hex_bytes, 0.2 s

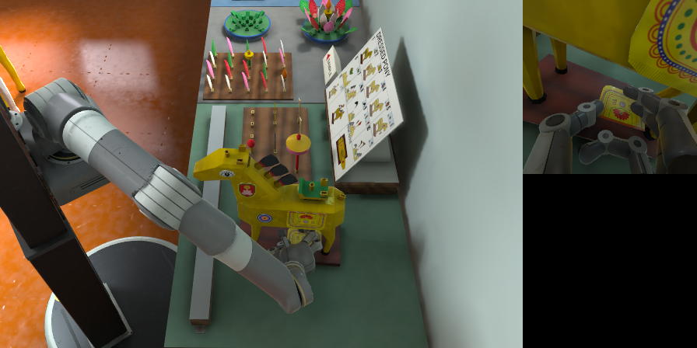R 81 1231 746, 8 57 82, 96 -26 9, 45, tips 0 -22 174, 30 30 178, 0 47 179, -30 -25 119. Base. Camera 1266, -1 78 63, 100 1 0

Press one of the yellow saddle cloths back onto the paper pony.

7FA8117FF800800800CC580082C816800800800800800800800800800800800800
